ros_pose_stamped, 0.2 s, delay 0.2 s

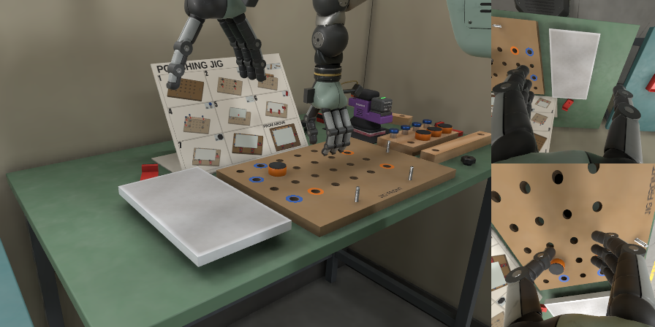R 446 -5 103, 0 -1 -100, -99 16 0, 57, tips 0 -38 145, 23 36 147, 0 37 147, -23 37 146. L 379 333 300, -1 0 -100, 0 100 0, 126, tips 0 76 145, 23 -74 147, 0 -74 147, -23 -74 147. Base. Camera -186 701 405, 74 -56 -36, -60 -80 0
right_pose: {position: {x: 0.4456, y: -0.0049, z: 0.1032}, orientation: {x: 0.648, y: -0.761, z: 0.006, w: 0.004}}
right_gripper: {position: 0.0568}
right_thumb: {thumb_x: 0.0000, thumb_y: -0.0378, thumb_z: 0.1448}
right_index: {index_x: 0.0230, index_y: 0.0365, index_z: 0.1467}
right_middle: {middle_x: 0.0000, middle_y: 0.0367, middle_z: 0.1469}
right_ring: {ring_x: -0.0230, ring_y: 0.0367, ring_z: 0.1463}
left_pose: {position: {x: 0.3794, y: 0.3330, z: 0.2999}, orientation: {x: 0.002, y: -1.000, z: 0.000, w: 0.003}}
left_gripper: {position: 0.1261}
left_thumb: {thumb_x: 0.0000, thumb_y: 0.0757, thumb_z: 0.1449}
left_index: {index_x: 0.0230, index_y: -0.0741, index_z: 0.1465}
left_middle: {middle_x: 0.0000, middle_y: -0.0741, middle_z: 0.1465}
left_ring: {ring_x: -0.0230, ring_y: -0.0741, ring_z: 0.1465}
base: {forward: 0.0000, left: 0.0000, turn_left: 0.000}

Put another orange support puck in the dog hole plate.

right_pose: {position: {x: 0.4469, y: -0.1290, z: 0.1013}, orientation: {x: 0.567, y: -0.823, z: 0.005, w: 0.004}}
right_gripper: {position: 0.0566}
right_thumb: {thumb_x: 0.0000, thumb_y: -0.0381, thumb_z: 0.1448}
right_index: {index_x: 0.0230, index_y: 0.0363, index_z: 0.1464}
right_middle: {middle_x: 0.0000, middle_y: 0.0371, middle_z: 0.1469}
right_ring: {ring_x: -0.0230, ring_y: 0.0362, ring_z: 0.1462}
left_pose: {position: {x: 0.3796, y: 0.3320, z: 0.3002}, orientation: {x: 0.002, y: -1.000, z: -0.001, w: 0.003}}
base: {forward: 0.0000, left: -0.0001, turn_left: 0.000}
